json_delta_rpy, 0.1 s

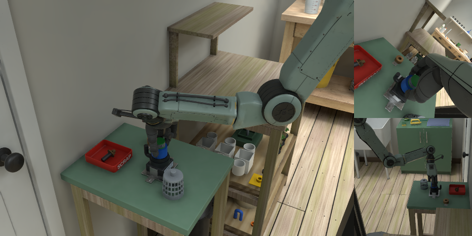R 581 -2 100, 0 -1 -100, -13 -99 0, 42, tips 18 24 149, 31 85 150, 7 85 150, -13 52 68. Camera 328 860 772, 19 -82 -53, -97 -23 1

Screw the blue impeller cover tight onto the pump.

{"arm": {"grip": 0.24, "thumb": {"thumb_x": -1.6, "thumb_y": -10.2, "thumb_z": 3.0}, "index": {"index_x": 0.8, "index_y": 5.1, "index_z": 1.2}, "middle": {"middle_x": 0.1, "middle_y": 5.2, "middle_z": 2.3}}}
